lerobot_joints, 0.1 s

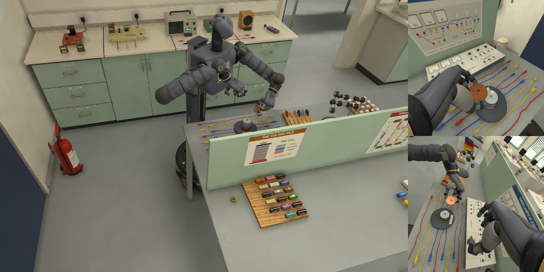R joints 133 76 -93 131 -67 76 -150, 359 -210 349, -6 9 -99, 84 54 0, 40, tips 15 9 116, 15 85 117, 7 43 74, -10 40 66, -22 39 60. L joints 52 27 -46 112 80 -79 29, 422 -24 178, -42 -32 -85, -64 77 3, 30, tips 15 -15 124, 15 -75 125, 6 -44 64, -10 -42 58, -22 -41 52. Torso joints 711. Base. Camera 1008 -1283 1238, -45 56 -70, 76 65 3
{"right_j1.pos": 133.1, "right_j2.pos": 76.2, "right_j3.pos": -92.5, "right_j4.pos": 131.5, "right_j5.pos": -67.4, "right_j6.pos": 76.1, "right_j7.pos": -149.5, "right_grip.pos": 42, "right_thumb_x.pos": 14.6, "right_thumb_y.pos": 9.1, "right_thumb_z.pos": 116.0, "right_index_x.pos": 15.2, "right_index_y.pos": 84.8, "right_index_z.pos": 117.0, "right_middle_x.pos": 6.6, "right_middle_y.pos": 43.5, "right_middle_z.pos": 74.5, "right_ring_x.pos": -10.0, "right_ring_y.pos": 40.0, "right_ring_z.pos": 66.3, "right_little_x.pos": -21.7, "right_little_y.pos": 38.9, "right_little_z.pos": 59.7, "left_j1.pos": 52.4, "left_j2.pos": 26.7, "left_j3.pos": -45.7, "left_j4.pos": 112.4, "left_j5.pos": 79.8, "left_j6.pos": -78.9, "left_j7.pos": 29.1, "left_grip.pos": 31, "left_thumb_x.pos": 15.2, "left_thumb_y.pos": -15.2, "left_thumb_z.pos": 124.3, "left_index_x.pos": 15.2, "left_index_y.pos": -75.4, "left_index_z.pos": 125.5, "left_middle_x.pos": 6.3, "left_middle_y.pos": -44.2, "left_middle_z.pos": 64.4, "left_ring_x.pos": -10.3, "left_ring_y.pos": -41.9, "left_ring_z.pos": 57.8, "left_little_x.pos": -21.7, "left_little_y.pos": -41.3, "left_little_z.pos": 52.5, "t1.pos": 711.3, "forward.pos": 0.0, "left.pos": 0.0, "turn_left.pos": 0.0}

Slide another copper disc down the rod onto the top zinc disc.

{"right_j1.pos": 133.1, "right_j2.pos": 76.1, "right_j3.pos": -92.5, "right_j4.pos": 131.5, "right_j5.pos": -67.4, "right_j6.pos": 76.1, "right_j7.pos": -149.4, "right_grip.pos": 42, "right_thumb_x.pos": 14.7, "right_thumb_y.pos": 9.1, "right_thumb_z.pos": 116.0, "right_index_x.pos": 15.1, "right_index_y.pos": 85.5, "right_index_z.pos": 117.5, "right_middle_x.pos": 6.6, "right_middle_y.pos": 43.5, "right_middle_z.pos": 74.6, "right_ring_x.pos": -10.1, "right_ring_y.pos": 39.9, "right_ring_z.pos": 66.2, "right_little_x.pos": -21.3, "right_little_y.pos": 39.3, "right_little_z.pos": 59.3, "left_j1.pos": 45.3, "left_j2.pos": 25.8, "left_j3.pos": -45.2, "left_j4.pos": 114.7, "left_j5.pos": 79.8, "left_j6.pos": -73.2, "left_j7.pos": 32.1, "left_grip.pos": 15, "left_thumb_x.pos": 15.8, "left_thumb_y.pos": -22.7, "left_thumb_z.pos": 123.7, "left_index_x.pos": 15.9, "left_index_y.pos": -67.6, "left_index_z.pos": 124.5, "left_middle_x.pos": 6.3, "left_middle_y.pos": -44.3, "left_middle_z.pos": 64.4, "left_ring_x.pos": -10.5, "left_ring_y.pos": -42.1, "left_ring_z.pos": 57.7, "left_little_x.pos": -21.1, "left_little_y.pos": -40.5, "left_little_z.pos": 53.0, "t1.pos": 711.3, "forward.pos": -0.1, "left.pos": 0.0, "turn_left.pos": 0.0}
